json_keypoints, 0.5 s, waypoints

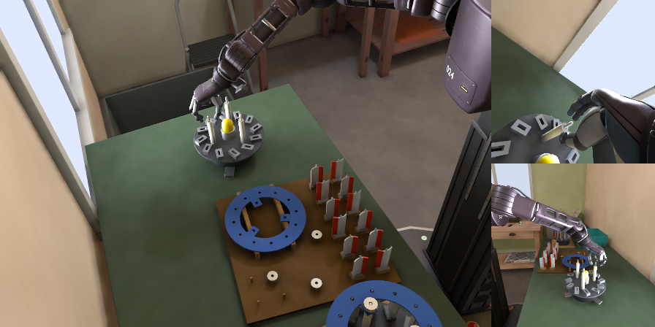R 663 -235 1026, 5 0 -100, 99 -9 5, 28, tips 13 19 104, 20 60 105, 5 60 105, -8 34 55, -18 33 50. Base. Camera 669 730 1853, -6 -68 -73, -98 18 -9
{"arm": {"points": [657.0, -234.6, 1145.7, 639.4, -232.9, 1024.6, 687.2, -237.4, 1027.2], "thumb": [12.8, 19.2, 104.5], "index": [19.9, 59.8, 105.0], "middle": [5.1, 59.7, 105.3], "ring": [-8.4, 33.7, 55.2], "little": [-17.8, 32.7, 50.0]}, "base": [0.0, 0.0, 0.000]}

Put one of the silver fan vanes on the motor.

{"arm": {"points": [621.3, -213.6, 1185.0, 603.1, -215.6, 1064.0, 650.9, -210.0, 1066.3], "thumb": [12.7, 19.3, 104.5], "index": [19.7, 60.6, 105.0], "middle": [5.1, 60.2, 105.3], "ring": [-8.5, 33.6, 54.8], "little": [-17.7, 33.1, 49.7]}, "base": [0.0, 0.1, 0.000]}
